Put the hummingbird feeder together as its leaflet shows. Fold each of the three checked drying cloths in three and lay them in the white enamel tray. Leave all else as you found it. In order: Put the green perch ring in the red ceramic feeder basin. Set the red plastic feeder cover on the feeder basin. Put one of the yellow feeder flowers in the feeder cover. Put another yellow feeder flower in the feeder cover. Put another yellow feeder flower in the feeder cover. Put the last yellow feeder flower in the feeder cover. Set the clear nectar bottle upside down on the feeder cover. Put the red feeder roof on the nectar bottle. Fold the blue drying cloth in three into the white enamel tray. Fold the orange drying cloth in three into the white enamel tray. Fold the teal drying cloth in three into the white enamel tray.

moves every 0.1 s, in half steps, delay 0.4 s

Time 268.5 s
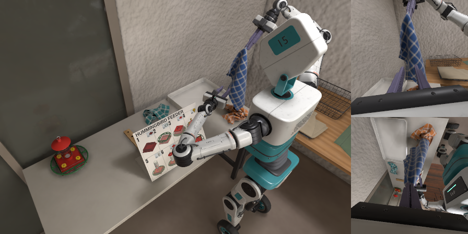C543 R604649551445579474557512419002e704634551 L578699524556510583583500444035e511696399

hold
hold
hold
hold
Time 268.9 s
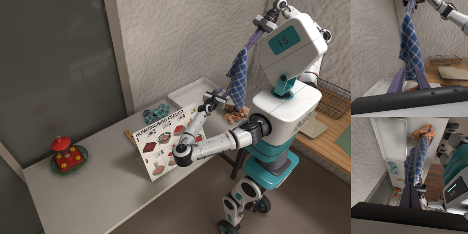C543 R604649551445579474557512419002e704634551 L578699524556510583583500444035e511696399

hold
hold
hold
hold
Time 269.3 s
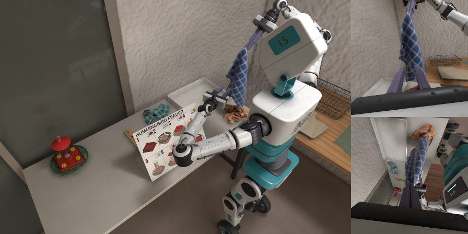C543 R604649551445579474557512419002e704634551 L578699524556510583583500444035e511696399

hold
hold
hold
hold
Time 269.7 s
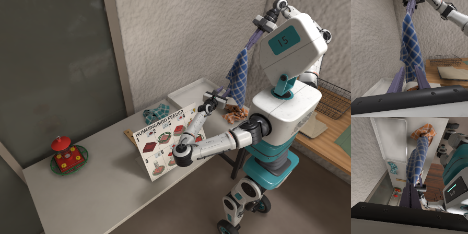C543 R604649551445579474557512419002e704634551 L578699524556510583583500444035e511696399

hold
hold
hold
hold
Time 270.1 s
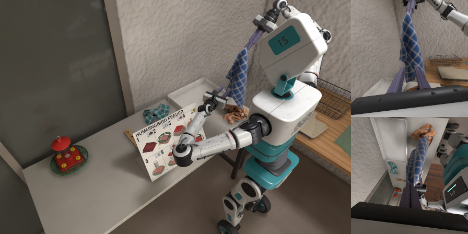C543 R604649551445579474557512419002e704634551 L578699524556510583583500444035e511696399

hold
hold
hold
hold
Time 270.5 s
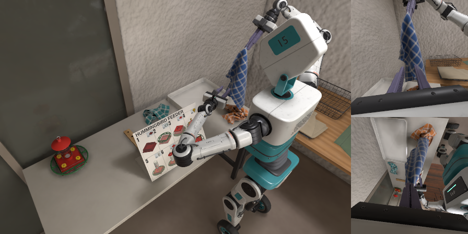C543 R604649551445579474557512419002e704634551 L578699524556510583583500444035e511696399

hold
hold
hold
hold
